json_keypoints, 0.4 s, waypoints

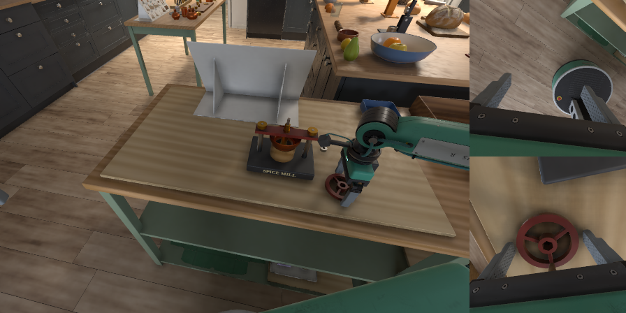R 425 -394 28, 0 -1 -100, 92 -40 0, 106. L 436 419 191, 0 0 -100, 0 -100 0, 110. Base. Camera 132 -17 526, 68 -15 -72, -21 -98 0
{"right": {"points": [424.9, -392.6, 147.6, 367.0, -368.9, 27.4, 482.8, -419.0, 27.8]}, "left": {"points": [436.1, 418.8, 311.2, 436.0, 353.8, 191.2, 435.9, 483.8, 191.3]}, "base": [0.0, 0.0, 0.000]}

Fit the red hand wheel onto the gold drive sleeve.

{"right": {"points": [424.9, -393.2, 145.9, 385.2, -377.0, 25.8, 464.4, -411.2, 25.9]}, "left": {"points": [435.8, 418.9, 311.2, 435.7, 354.0, 191.2, 435.7, 484.0, 191.3]}, "base": [0.0, 0.1, 0.000]}
